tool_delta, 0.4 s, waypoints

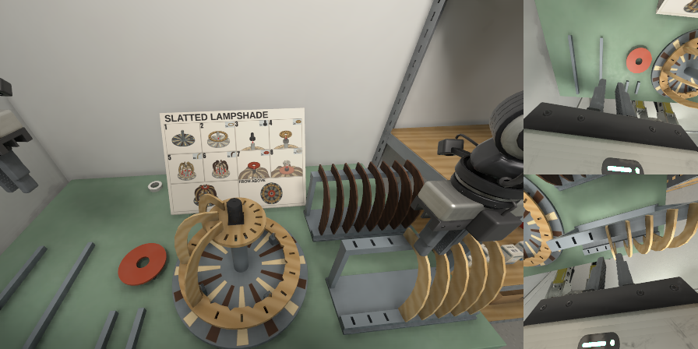R 271 301 197, -1 100 0, 100 1 8, 20. L -406 234 271, 0 100 0, 100 0 -6, 18. Base. Head 2 38. Camera 506, 0 62 78, 100 0 0

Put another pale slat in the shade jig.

R501506544499500499500 L500500501
